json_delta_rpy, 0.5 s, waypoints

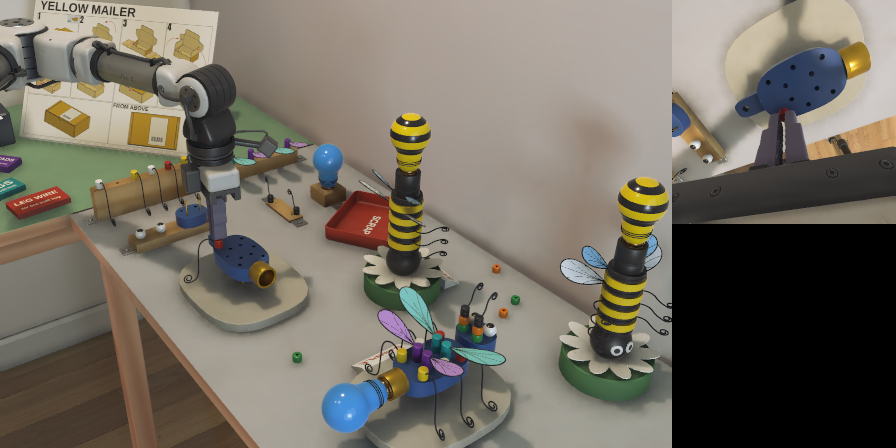R 614 -46 868, -1 -1 -100, -20 -98 1, 5. Base. Camera 135 -984 1493, 52 69 -51, 80 -60 0

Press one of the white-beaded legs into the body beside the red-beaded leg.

{"arm": {"position": {"x": -17.5, "y": 89.1, "z": 10.2}, "rotation": {"roll": 0.2, "pitch": -0.7, "yaw": 27.6}, "grip": 0.19}, "base": {"forward": -0.2, "left": -0.1, "turn_left": 0.0}}
